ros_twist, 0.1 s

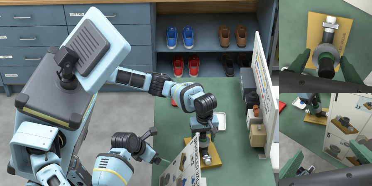R 427 -98 211, 41 51 -76, 78 -63 0, 110. L 577 126 85, -1 0 -100, -94 -34 1, 70. Base. Camera 699 -1218 1501, -21 73 -65, 97 23 -5

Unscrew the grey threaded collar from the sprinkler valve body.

right_twist: {linear: {x: 0.000, y: 0.000, z: 0.000}, angular: {x: 0.00, y: 0.00, z: 0.00}}
right_gripper: {position: 0.110}
left_twist: {linear: {x: 0.000, y: 0.000, z: 0.000}, angular: {x: 0.00, y: 0.00, z: 0.00}}
left_gripper: {position: 0.072}
cmd_vel: {linear: {x: 0.000, y: 0.000}, angular: {z: 0.00}}
